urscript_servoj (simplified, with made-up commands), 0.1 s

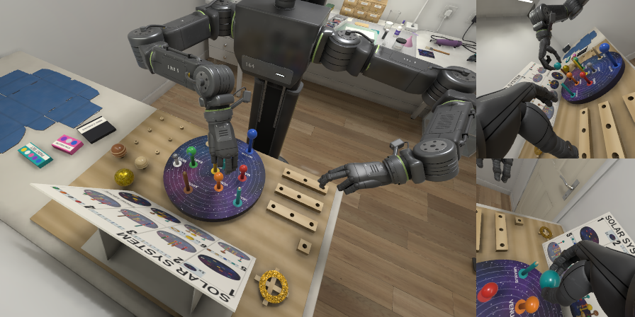R joints 89 18 -81 94 69 -69 36, 534 68 1023, -2 -1 -100, 74 67 -2, 26, tips 13 19 104, 18 58 105, 4 58 106, -8 34 55, -18 33 50. L joints 87 88 -90 102 139 -56 -66, 456 337 1010, 14 -29 -95, -42 85 -33, 74, tips 13 4 104, 20 -82 105, 5 -83 105, -9 -34 56, -18 -33 49. Torso joints 700. Base. Camera 847 221 1488, -57 -23 -79, -45 89 6
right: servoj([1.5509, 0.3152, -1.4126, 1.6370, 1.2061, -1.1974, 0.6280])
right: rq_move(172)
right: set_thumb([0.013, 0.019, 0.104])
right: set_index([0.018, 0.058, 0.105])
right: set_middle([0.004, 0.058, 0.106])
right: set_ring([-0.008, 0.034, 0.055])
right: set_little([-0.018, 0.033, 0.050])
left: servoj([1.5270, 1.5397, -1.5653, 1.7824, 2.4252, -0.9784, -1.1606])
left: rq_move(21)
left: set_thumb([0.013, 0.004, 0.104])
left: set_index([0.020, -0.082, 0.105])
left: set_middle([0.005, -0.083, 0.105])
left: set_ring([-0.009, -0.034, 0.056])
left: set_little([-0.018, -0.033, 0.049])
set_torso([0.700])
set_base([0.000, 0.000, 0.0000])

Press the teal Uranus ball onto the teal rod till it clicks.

right: servoj([1.5395, 0.1732, -1.4411, 1.4718, 1.1683, -1.1427, 0.6108])
right: rq_move(218)
right: set_thumb([0.013, 0.028, 0.103])
right: set_index([0.017, 0.054, 0.105])
right: set_middle([0.004, 0.053, 0.105])
right: set_little([-0.018, 0.033, 0.049])
left: servoj([1.5265, 1.5396, -1.5656, 1.7843, 2.4255, -0.9761, -1.1605])
left: set_index([0.020, -0.083, 0.106])
left: set_middle([0.005, -0.084, 0.105])
left: set_ring([-0.009, -0.034, 0.055])
set_base([0.000, 0.000, -0.0005])
